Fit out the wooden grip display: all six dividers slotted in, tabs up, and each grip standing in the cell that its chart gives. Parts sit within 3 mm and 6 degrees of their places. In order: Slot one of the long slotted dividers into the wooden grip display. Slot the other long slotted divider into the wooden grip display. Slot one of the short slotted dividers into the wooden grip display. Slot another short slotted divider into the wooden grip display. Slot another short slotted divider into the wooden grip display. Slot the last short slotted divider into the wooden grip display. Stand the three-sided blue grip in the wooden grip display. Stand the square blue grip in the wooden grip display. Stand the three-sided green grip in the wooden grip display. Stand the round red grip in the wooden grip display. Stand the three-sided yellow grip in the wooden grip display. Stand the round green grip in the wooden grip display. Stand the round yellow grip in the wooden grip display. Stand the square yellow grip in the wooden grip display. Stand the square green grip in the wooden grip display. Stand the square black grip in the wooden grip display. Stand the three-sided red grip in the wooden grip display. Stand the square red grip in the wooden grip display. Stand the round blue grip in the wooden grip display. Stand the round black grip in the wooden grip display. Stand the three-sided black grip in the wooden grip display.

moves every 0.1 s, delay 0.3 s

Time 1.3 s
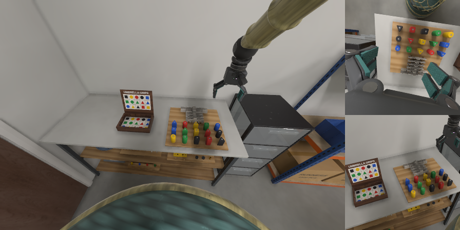C543 R566588375500600500403500524112e560459279 E514544

hold
B500500504
B499500513
B497500526
R498500500 B496500538
R497499500 B495500550
R498500501 B493500560
B492500568
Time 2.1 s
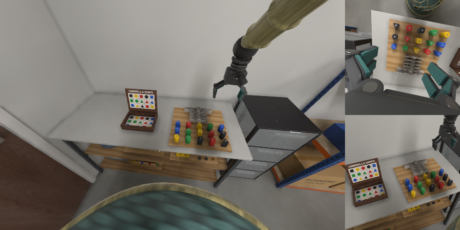C543 R566588375500600500403500524112e561459278 E514544

B492500573
R499499500 B492499576
B492499577
R499500500 B492499576
B493499571
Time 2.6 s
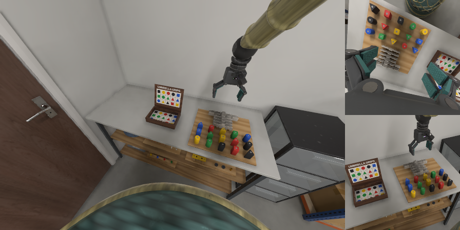C543 R565588376500600500403500524112e562459277 E514544

B493499565
B494500557
R501499499 B495500547
B496500535
R501500499 B497500523
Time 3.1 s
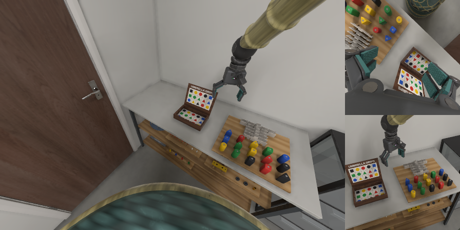C543 R565588376500600499403500524112e561459278 E514544

R501500499 B499500511
R502500499
hold
hold
hold
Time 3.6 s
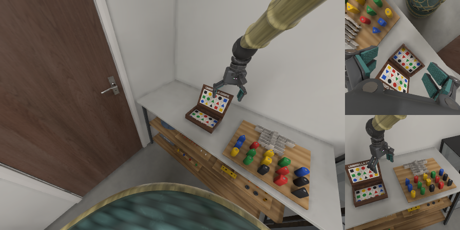C543 R566588375500600500403500524112e560459279 E514544

hold
hold
E499500
E484501
E455502
E421504
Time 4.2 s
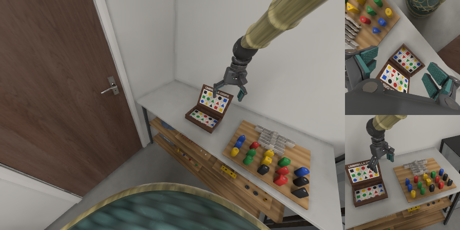C543 R566588375500600500403500524112e560459279 E514544

E394505
E384505
E394505
E423504
hold
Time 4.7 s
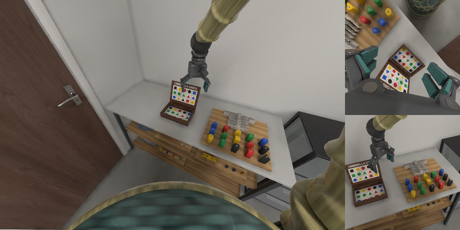C544 R515587390500600500400500491112e541459297 E495545

hold
hold
hold
hold
hold
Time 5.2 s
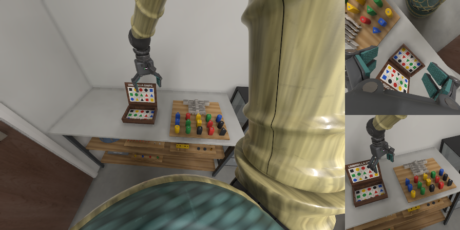C545 R462587388500600500409500459112e517458308 E476546

hold
R501501501500500500460
R504502503500501500460
R510505506500503500460
R515509509500506500460
R518512512500510500480
R520513514500514500500
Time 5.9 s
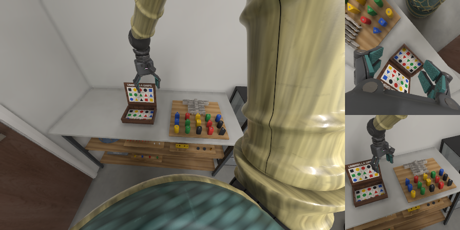C545 R462588389500600500408500460086e517458309 E476546

R523514516500517500500
R525514517500518500500
R526515517500519500500
R526515517500520500500
R525515517501520499500
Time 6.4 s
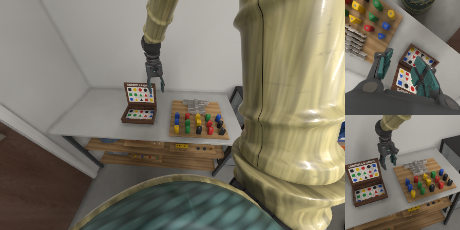C545 R473594396500600499401500483056e516461313 E476546

R525515517501519499500
R525516517500519500500
R526515518500519500500
R527515518500519499500
R525515517501519499500
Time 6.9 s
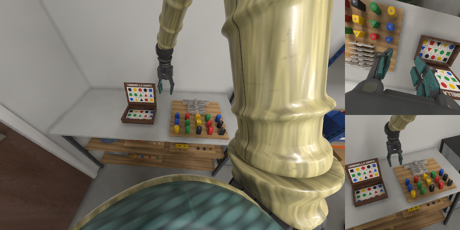C545 R487603406500600499402500519056e514465320 E476546

R525516517501519500500
R525515517501519500500
R527515517500519500500
R526515517500519500500
R525516517500519499500
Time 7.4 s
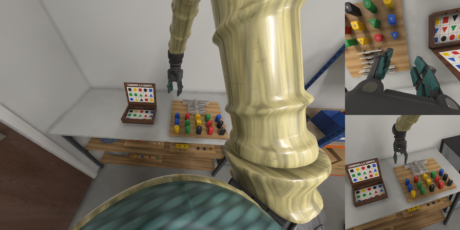C545 R501611415500600500415500552056e513470328 E476546

R525515518501519499500
R525515518501519500500
R526515517500519500500
R526515517500519500500
R526516517500519499500
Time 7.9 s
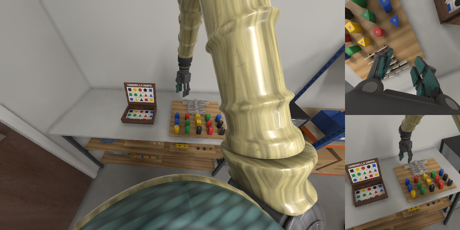C545 R515619425500600500439500579056e512477338 E476546

R525515517501519499500
R525515517501519500500
R525515517501519500500
R525515517500519500500
R523514516500518500500
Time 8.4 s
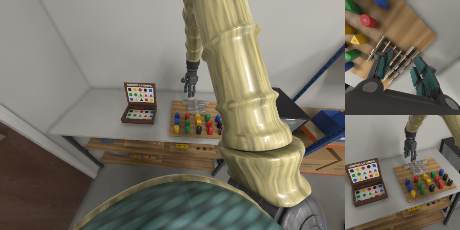C545 R529628434500600500471500596056e513487348 E476546

R521513514501515499500
R519512512501511499500
R516511510500507500500
R511509506500504500500
R505506503
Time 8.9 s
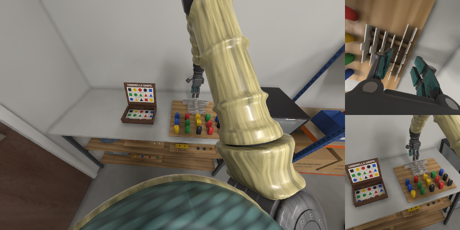C545 R541636443500600500502500600056e515497357 E476546

R501502501
R499501500
hold
hold
hold
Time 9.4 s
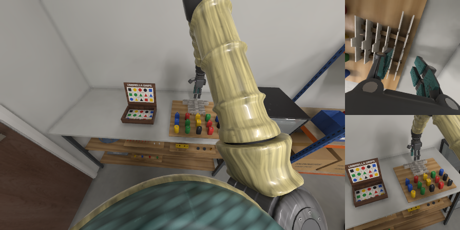C545 R545639446500600500507500600056e517501361 E476546

hold
hold
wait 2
R499499499
hold
hold
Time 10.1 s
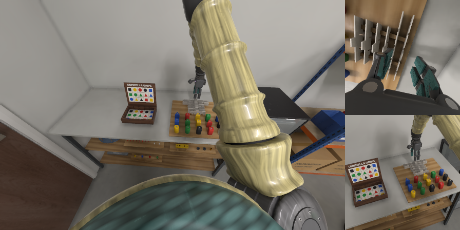C545 R545640446500600500507500600056e517501361 E476546

hold
R499504499500500500460
R499509498500500500460
R499514498500500500460
R499517498
R499518499
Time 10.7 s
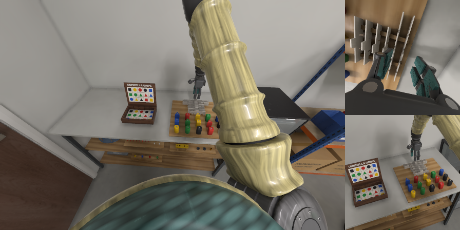C545 R545641445500600500507500600056e517501362 E476546

R500516500
R500513500501500500465
R500511503502500500469
R500510502501500500500
hold
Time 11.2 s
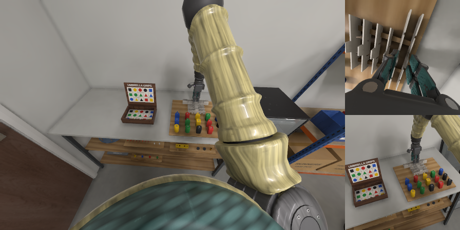C545 R544649445500600499507501600023e517506365 E476546

hold
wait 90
R500505501500500500515
R500501500
R500500499
hold
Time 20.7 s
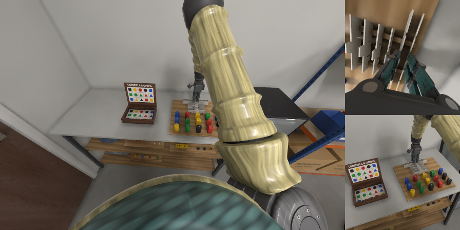C545 R544649445500600500507500600022e518506366 E476546

hold
hold
hold
hold
hold
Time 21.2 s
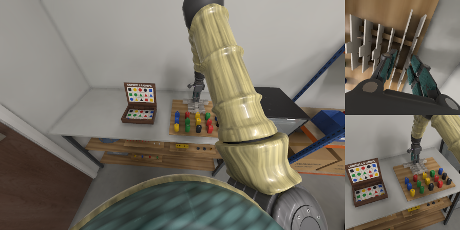C545 R544648444500600500507500600038e518505365 E476546

R499498499
R500496500
R500493500
R500490500
R500488501
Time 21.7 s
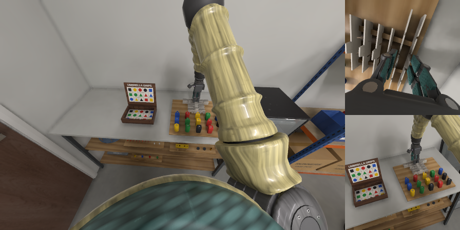C545 R544648444500600500507500600038e518505364 E476546

R500487503500500500506
R501491506
R501496508
R501499506
R500500504
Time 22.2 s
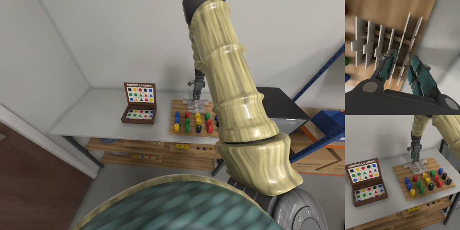C545 R545643445500600500507500600038e517503363 E476546

hold
hold
hold
hold
R500501500500500500469
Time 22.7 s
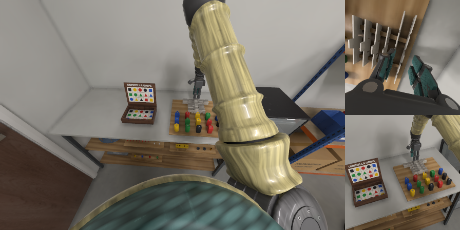C545 R545642448500600500507500600044e518504363 E476546

R500502500
R499504500
R499505500
R500506500
R500508500
R500511500
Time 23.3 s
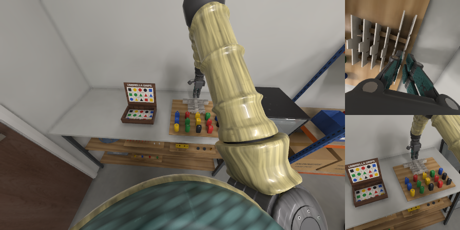C545 R545644448500600500507500600013e518505364 E476546

R500512500
R500511500
R499510499
R499506499
hold
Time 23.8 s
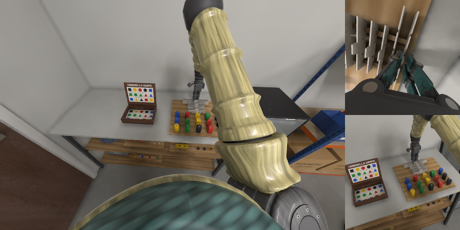C545 R545649448500600500507500600013e518508366 E476546

hold
R500499499501501500487
hold
R500500500500500500500
R499500500
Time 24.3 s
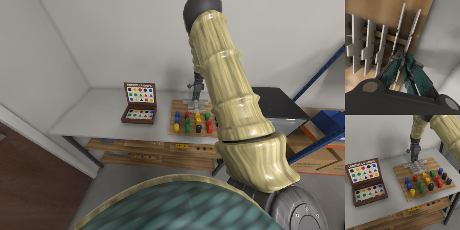C545 R545651448500600500507500600013e518509367 E476546

hold
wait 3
R500498500
R500494500
R500487499
R498479499
